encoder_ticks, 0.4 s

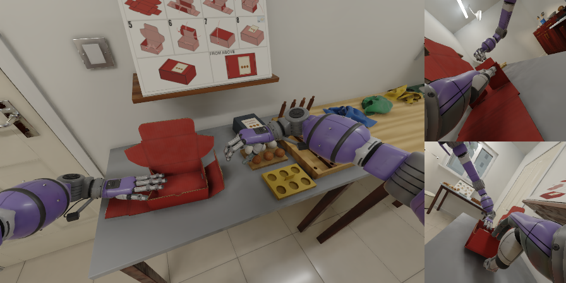R joints 73 55 -56 77 137 -69 -86, 496 -195 124, 0 51 -86, 11 85 51, 53, tips 15 10 125, 23 78 125, 7 78 125, -10 40 66. L joints 86 33 -100 43 -11 72 57, 512 130 -11, -2 -53 -85, 6 84 -53, 30, tips 56 -104 75, 27 -144 97, 5 -154 102, -18 -147 95. Torso joints 439. Base. Head -15 42. Camera 162 -22 530, 72 -19 -67, -26 -97 0
2877,2678,1415,2921,3609,1263,1073,53,15,10,125,23,78,125,7,78,125,-10,40,66,3026,2424,909,2535,1923,2864,2700,30,56,-104,75,27,-144,97,5,-154,102,-18,-147,95,439,0,0,2048,1877,2525

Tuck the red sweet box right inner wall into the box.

2873,2670,1396,2866,3621,1242,1022,44,15,16,125,23,78,125,6,78,125,-10,40,67,3024,2419,897,2532,1911,2845,2710,26,54,-105,74,30,-137,104,5,-154,102,-22,-135,107,439,0,0,2048,1877,2525
